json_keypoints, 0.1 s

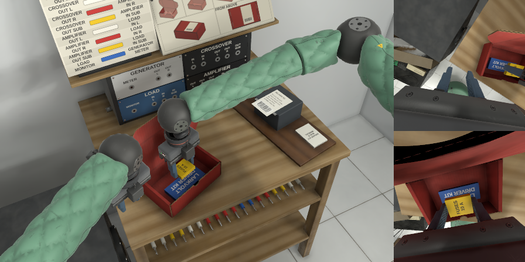R 774 -52 88, 0 0 -100, 2 -100 0, 54. L 739 149 171, 17 0 -99, 3 -100 0, 34. Base. Camera 211 362 968, 52 -45 -73, -69 -72 -6
{"right": {"points": [773.3, -51.7, 208.4, 772.9, -14.8, 88.4, 774.3, -89.0, 88.5]}, "left": {"points": [718.2, 148.9, 289.1, 739.3, 122.2, 171.0, 737.8, 176.1, 170.8]}, "base": [0.0, 0.0, 0.000]}

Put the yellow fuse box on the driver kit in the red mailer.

{"right": {"points": [776.0, -51.1, 177.4, 775.5, -15.4, 57.3, 776.9, -87.4, 57.5]}, "left": {"points": [717.8, 149.2, 289.5, 738.9, 122.5, 171.3, 737.3, 176.4, 171.1]}}
